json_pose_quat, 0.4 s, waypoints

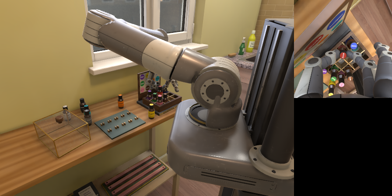R 307 -491 98, -3 -17 -98, -98 -18 6, 15, tips 0 -20 175, 30 95 176, 0 18 178, -30 95 176. Base. Camera 117 515 543, 23 -86 -45, -97 -25 -1
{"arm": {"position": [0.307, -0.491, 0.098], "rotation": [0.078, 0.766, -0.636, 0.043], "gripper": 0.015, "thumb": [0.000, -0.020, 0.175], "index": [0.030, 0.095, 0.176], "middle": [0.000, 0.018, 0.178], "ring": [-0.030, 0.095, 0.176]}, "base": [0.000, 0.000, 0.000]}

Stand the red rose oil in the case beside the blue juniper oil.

{"arm": {"position": [0.307, -0.491, 0.090], "rotation": [0.079, 0.766, -0.636, 0.044], "gripper": 0.011, "thumb": [0.000, -0.021, 0.175], "middle": [0.000, 0.019, 0.178], "ring": [-0.030, 0.095, 0.177]}}
